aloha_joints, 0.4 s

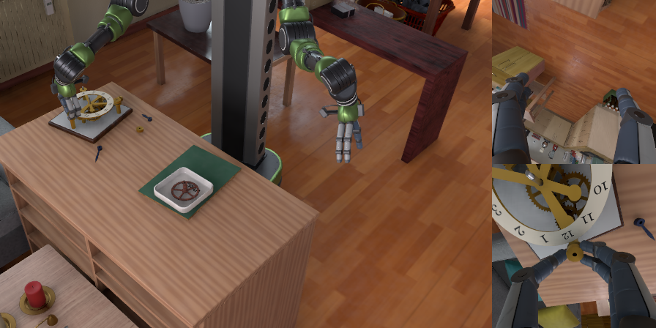R joints 0 35 46 -37 -96 -68, 636 -286 885, 0 0 -100, 35 94 0, 17, tips 0 -18 144, 12 17 146, -12 15 146. L joints 41 35 74 -29 -110 -44, 532 685 1057, 33 34 -88, -94 6 -33, 126, tips 0 75 145, 12 -74 147, -12 -74 147. Torso joints 746. Base. Camera 1761 930 2073, -67 -32 -67, -46 89 4
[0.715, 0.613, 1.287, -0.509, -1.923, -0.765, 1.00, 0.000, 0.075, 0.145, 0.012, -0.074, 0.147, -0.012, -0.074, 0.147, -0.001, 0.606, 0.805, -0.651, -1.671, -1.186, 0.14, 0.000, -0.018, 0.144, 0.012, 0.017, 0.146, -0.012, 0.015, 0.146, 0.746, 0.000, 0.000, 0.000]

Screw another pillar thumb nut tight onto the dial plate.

[0.715, 0.612, 1.288, -0.509, -1.924, -0.765, 1.00, 0.000, 0.075, 0.145, 0.012, -0.074, 0.147, -0.012, -0.074, 0.147, -0.001, 0.425, 1.105, -0.675, -1.315, -1.819, 0.20, 0.000, -0.022, 0.144, 0.012, 0.021, 0.146, -0.012, 0.020, 0.146, 0.746, 0.000, 0.000, 0.000]
